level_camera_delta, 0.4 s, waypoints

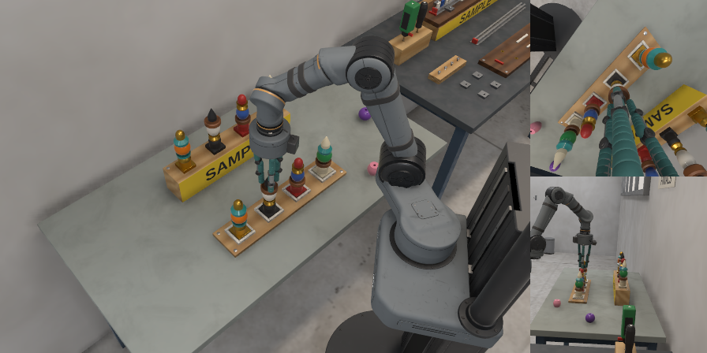R 10 1030 862, 0 100 -1, -78 0 -63, 31. Base. Camera 2027, 0 76 65, 100 0 0

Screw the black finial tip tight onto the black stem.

R500500500500507500490 B500500500
